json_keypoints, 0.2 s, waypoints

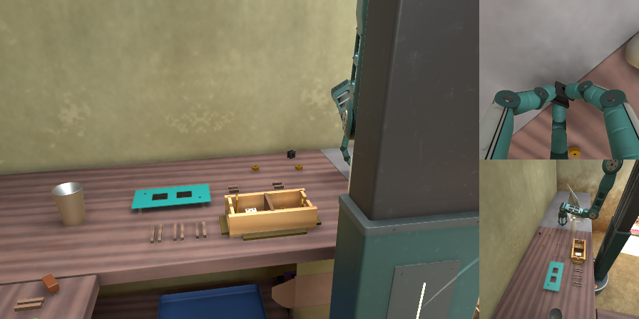R 395 -134 56, 0 0 -100, -27 96 0, 14, tips 0 -13 151, 15 9 152, -13 8 152. Base. Camera -621 358 534, 91 -11 -39, -13 -99 -3
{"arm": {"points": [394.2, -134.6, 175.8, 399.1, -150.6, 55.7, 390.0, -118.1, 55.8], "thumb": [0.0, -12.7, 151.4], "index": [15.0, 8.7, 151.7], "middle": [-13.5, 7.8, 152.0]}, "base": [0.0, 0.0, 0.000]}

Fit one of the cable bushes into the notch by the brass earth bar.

{"arm": {"points": [386.1, -119.6, 186.7, 398.7, -133.0, 67.7, 392.2, -113.5, 66.6], "thumb": [0.0, -0.4, 145.0], "index": [-3.5, -1.6, 141.1], "middle": [5.7, -2.5, 140.3]}, "base": [0.1, 0.0, 0.000]}
